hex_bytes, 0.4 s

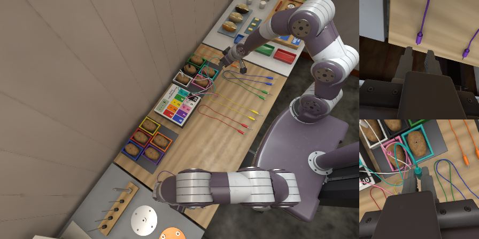R 130 837 664, -33 88 34, 74 2 67, 12. L -52 943 -24, 48 86 -20, 38 0 93, 26. Base. Camera 1017, -11 92 38, 99 12 0

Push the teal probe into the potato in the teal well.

96680A9FF7F88B17A9FEA800800800800800800BA6800800800
